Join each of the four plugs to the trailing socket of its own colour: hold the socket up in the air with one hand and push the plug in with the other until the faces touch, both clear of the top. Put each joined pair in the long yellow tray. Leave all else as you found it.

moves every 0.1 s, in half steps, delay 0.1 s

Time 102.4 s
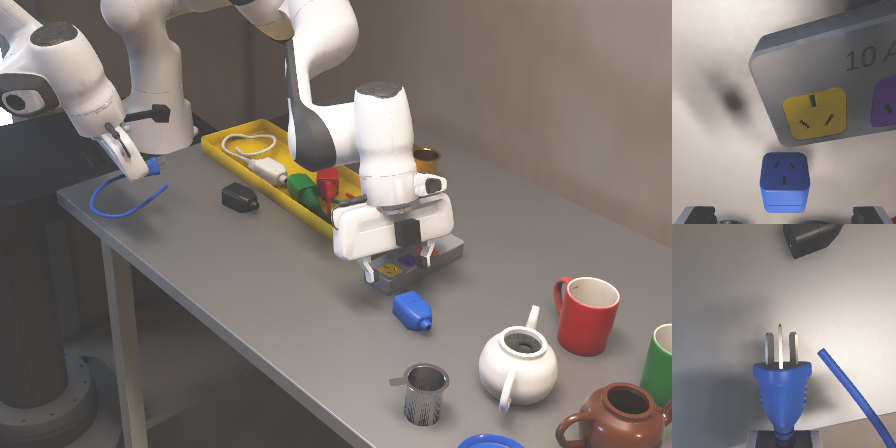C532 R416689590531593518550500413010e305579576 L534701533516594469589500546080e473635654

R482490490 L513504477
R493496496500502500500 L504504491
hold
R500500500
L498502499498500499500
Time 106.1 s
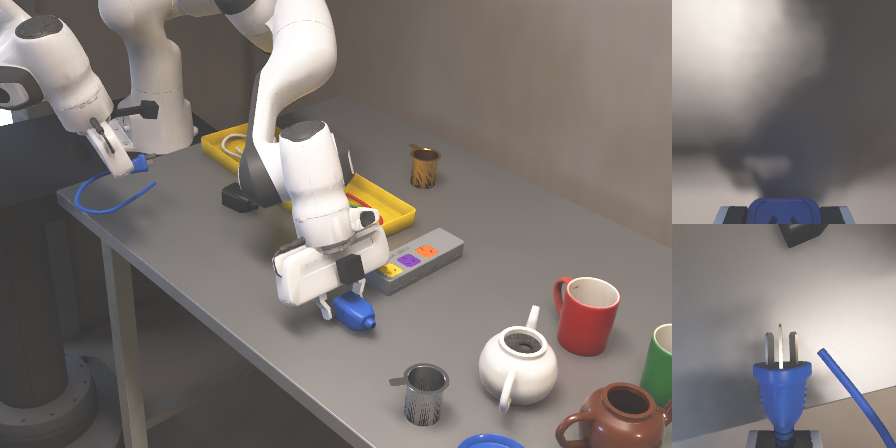C532 R414688588532593517548500412010e303578577 L509712527527593473571500570042e471634652

L464498521500464500500e497470505
L462498520502464501500e497476505
L462498520502464501500e498482503
L464500521502464501500e494480501
L460498519501464498500e491478496
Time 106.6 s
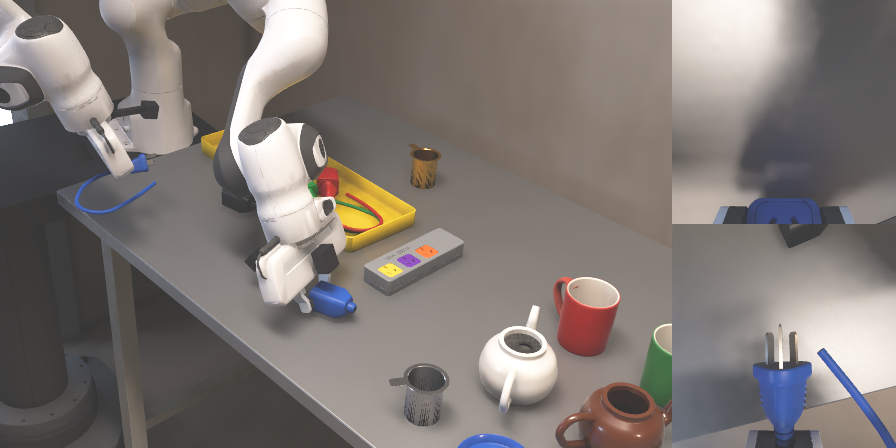C532 R414688589532593517548500412010e303578577 L499712533534593484542501591042e470627653

L460500519503464499500e494488498
L462500520502464501500e497494501
L464500521502462501500
L460500519500462500500
L459498518500464500500
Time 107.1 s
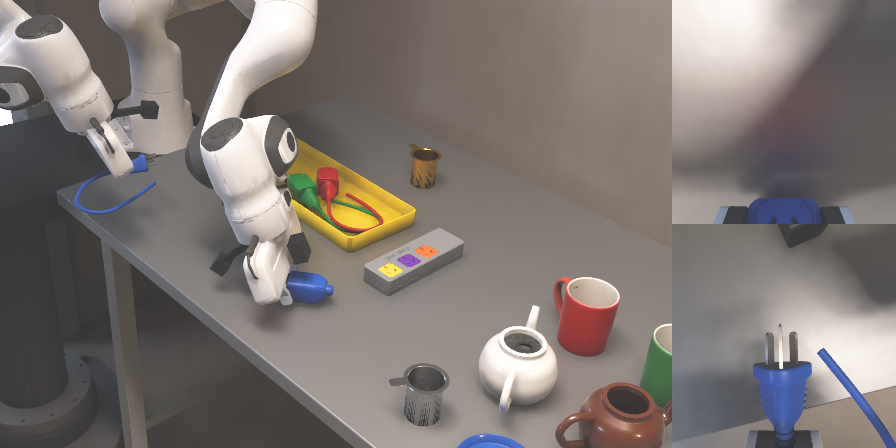C532 R414688588532593517548500412010e303578577 L488712539537593497507500600042e468623652

L461498522502464501500
L460498519502464501500
L459500518502464501500
L460500519501464498500
L460498519500464500500
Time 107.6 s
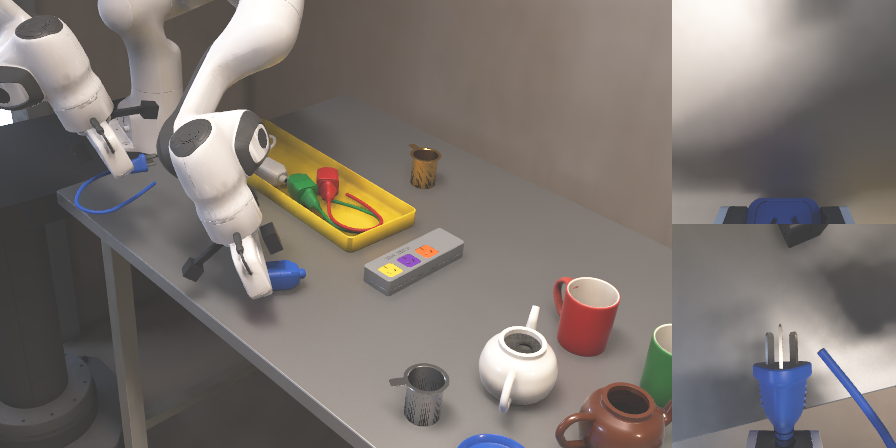C532 R414688588532593517548500412010e303578577 L477712544536593510471500596042e465620650

L460498519502466501500
L463500519502468501500e501508496
L474506514502476501500e506514499
L487514508502486501516
L493510503
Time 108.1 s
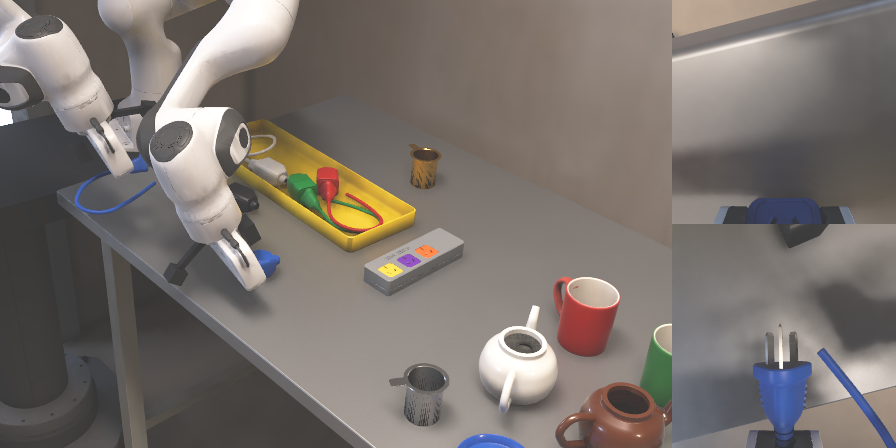C532 R414688588532593517548500412010e303578577 L470713548532593519448500585042e464621650

hold
L500500500500500500500
hold
hold
hold
L502502501498500503500
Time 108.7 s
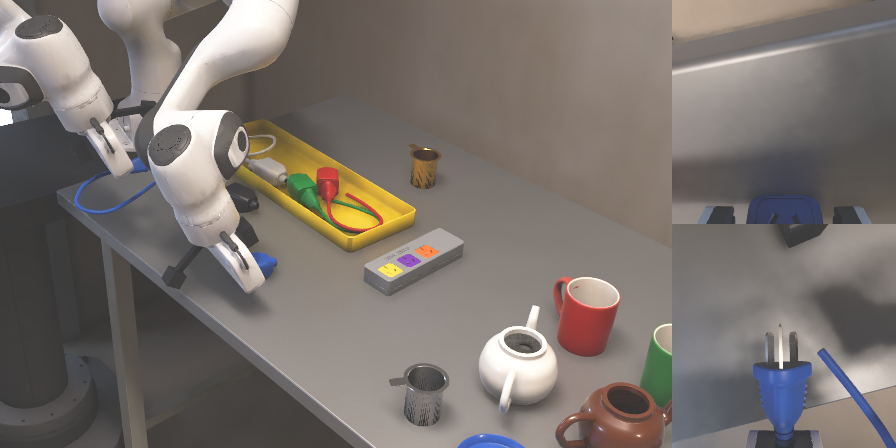C532 R414688588532593517548500412010e303578577 L469713548531593520448500585058e464621649

L503502502494500508500
L507502504489500517500
L507500504486500524500
L510502507484500528500
L511502505483500529500
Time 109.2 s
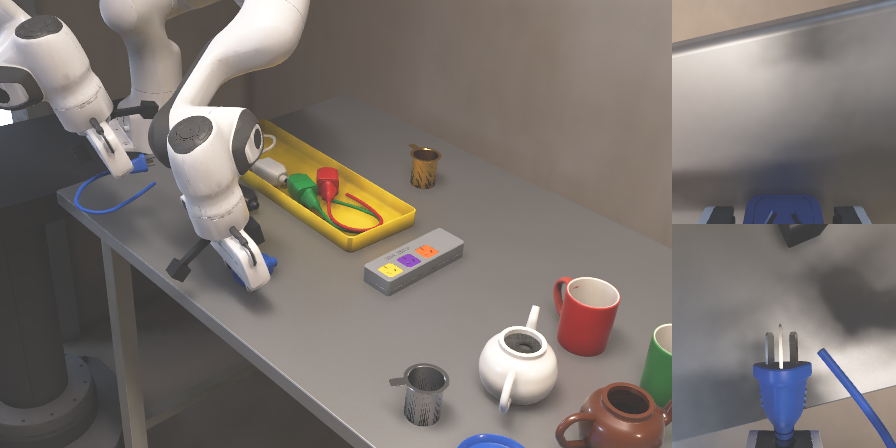C532 R414688588532593517548500412010e303578577 L470714549518598512448500585058e471622657

L511502505483500529500
L511502505481498531500
L508500506481498531500
L510500507480500530500
L508500506481500528500
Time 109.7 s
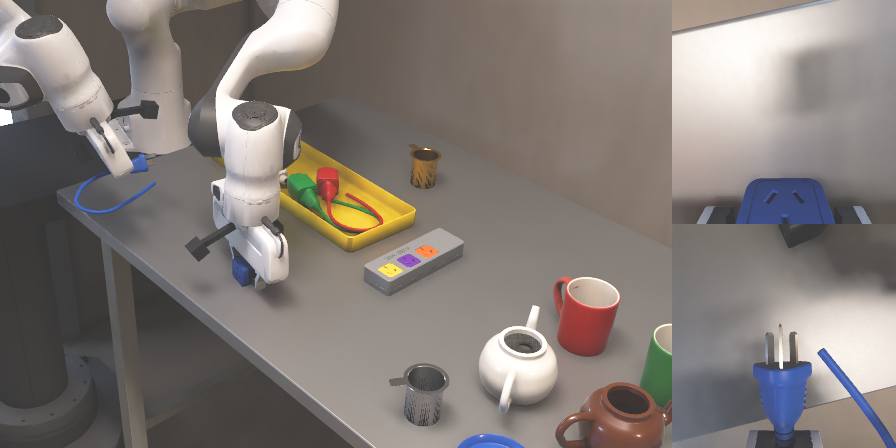C532 R414688589532593517548500412010e303578577 L473714551491599495448500585058e481629669

L511502505485500526500
L508502503488500521500
L503500502491500513500
L502498501496500507500
hold
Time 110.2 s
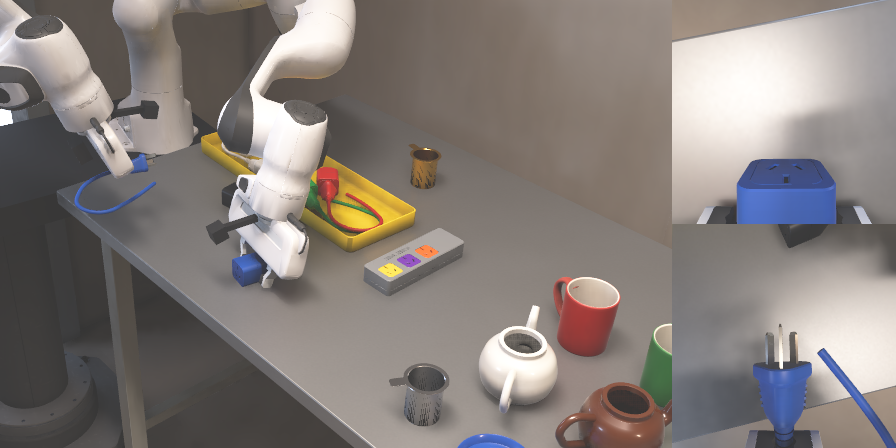C532 R414688589532593517548500412010e303578577 L475714552473595483448500585058e485636676

hold
hold
L499500502500498500500
L499500502500498500460
L499498502500500500460
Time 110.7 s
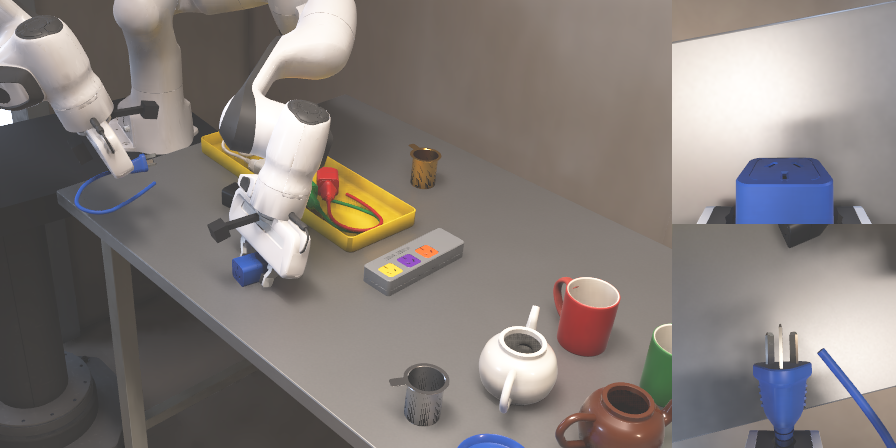C532 R414688588532593517548500412010e303578577 L474714552472595483447500585058e485636676

L500500500500500500460
hold
hold
L500500500500500500460
R502500497 L500496500500500500490
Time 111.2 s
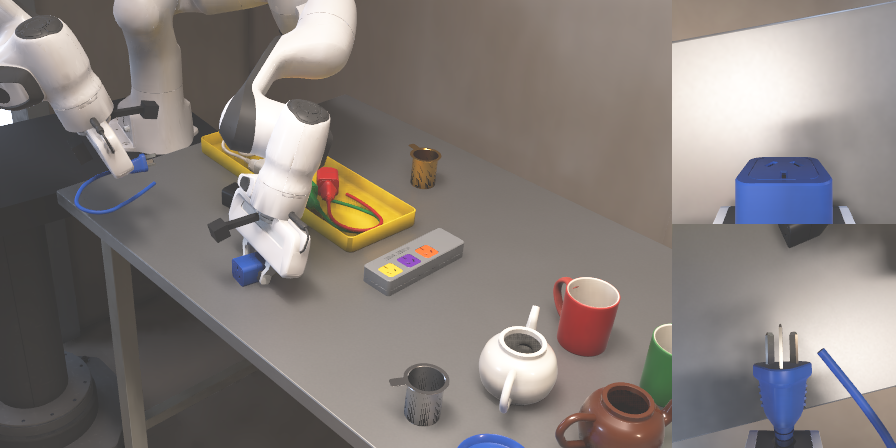C532 R414688588532593517548500412010e303578577 L474714552472595483447500585042e485636676

R508500484500496500500 L500480500500500500490
R514500469500492500500 L499458502500500500490
R523500448502488501500 L494434513500496500500
R532498432502482501500 L484422530500490500500
R535498420500480500500 L471430553500480500500
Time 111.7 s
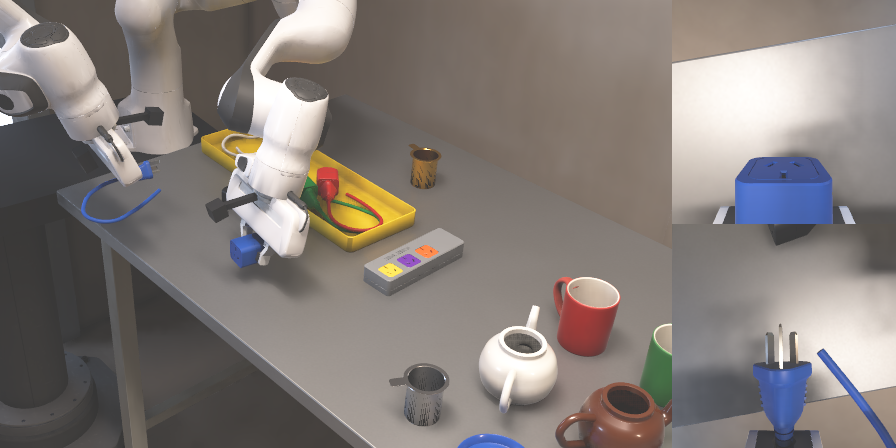C532 R419688578529594520557500418010e305582570 L473701556474595482444500583042e486628682

R537500417501480498500 L459448571501474503500
R540500416501480498500 L457460582501472503500
R539500415500480500500 L456468579501474503500
R538498419498482499500 L452476552501480503500
R538500429499484497500 L453484519502486501500
